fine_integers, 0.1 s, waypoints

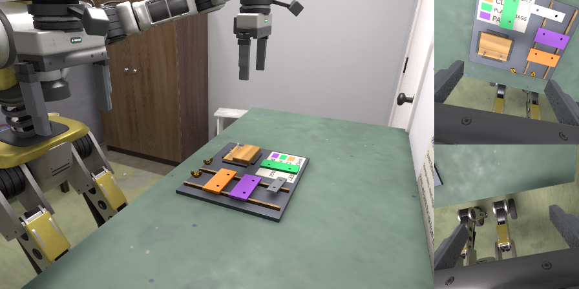R 346 -207 244, 0 0 -100, 0 -100 0, 110. L 501 171 256, 0 0 -100, 0 -100 0, 110. Base. Camera 723 -537 397, -37 84 -41, 91 40 0
34625,-20667,24372,-31411,0,0,11000,50139,17131,25640,31416,7,3,11000,0,0,0

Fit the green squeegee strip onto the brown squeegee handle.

34567,-20770,24385,-31412,1,6,11000,50172,17154,25609,31414,9,2,11000,1368,-1,-271
